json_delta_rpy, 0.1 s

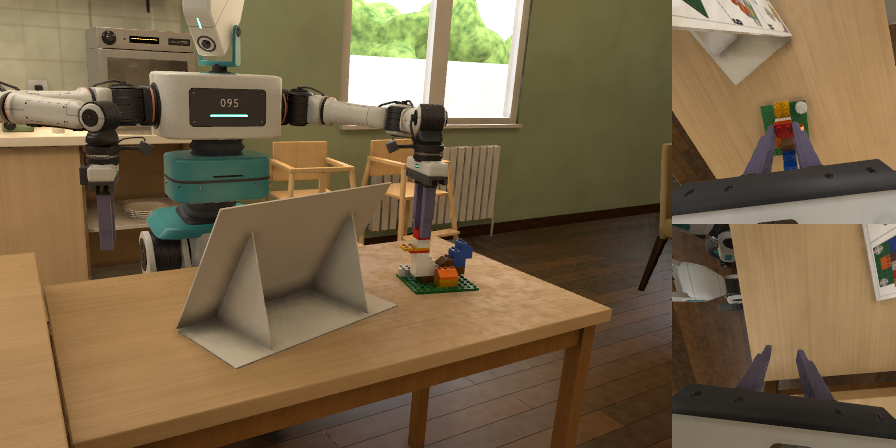R 349 -333 118, 0 0 -100, 97 -22 0, 46. L 563 327 134, 1 0 -100, -97 23 0, 30. Base. Camera 1597 -479 482, -84 47 -26, 48 88 4

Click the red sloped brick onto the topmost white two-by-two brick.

{"left": {"grip": 0.36}}
